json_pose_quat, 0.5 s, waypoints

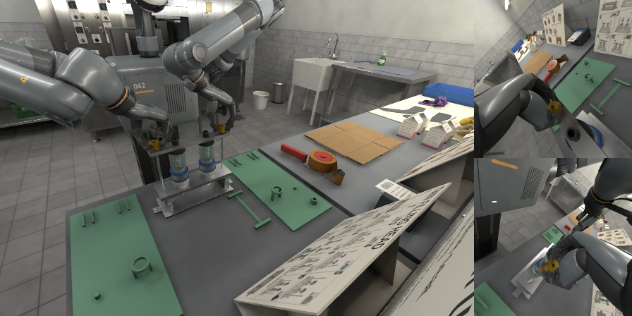R 355 -105 242, -6 0 -100, -23 97 1, 22, tips 16 28 123, 25 67 125, 6 67 124, -13 42 57. L 355 105 241, -1 0 -100, -24 -97 0, 22, tips 18 -28 123, 25 -67 124, 6 -66 124, -13 -42 56. Base. Camera 891 -209 527, -68 49 -55, 56 83 4
{"right": {"position": [0.355, -0.105, 0.242], "rotation": [0.029, 0.116, -0.993, -0.001], "gripper": 0.022, "thumb": [0.016, 0.028, 0.123], "index": [0.025, 0.067, 0.125], "middle": [0.006, 0.067, 0.124], "ring": [-0.013, 0.042, 0.057]}, "left": {"position": [0.355, 0.105, 0.241], "rotation": [0.000, 0.993, -0.118, -0.005], "gripper": 0.022, "thumb": [0.018, -0.028, 0.123], "index": [0.025, -0.067, 0.124], "middle": [0.006, -0.066, 0.124], "ring": [-0.013, -0.042, 0.056]}, "base": [0.000, 0.000, 0.000]}

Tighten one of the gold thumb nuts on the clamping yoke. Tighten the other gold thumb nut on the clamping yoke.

{"right": {"position": [0.355, -0.106, 0.241], "rotation": [0.024, -0.168, -0.985, -0.015], "gripper": 0.031, "thumb": [0.016, 0.022, 0.123], "index": [0.025, 0.071, 0.125], "middle": [0.006, 0.072, 0.124], "ring": [-0.013, 0.041, 0.058]}, "left": {"position": [0.355, 0.106, 0.241], "rotation": [-0.002, 0.918, -0.397, -0.005], "gripper": 0.030, "thumb": [0.017, -0.023, 0.124], "index": [0.026, -0.072, 0.125], "middle": [0.006, -0.071, 0.124], "ring": [-0.013, -0.042, 0.057]}}
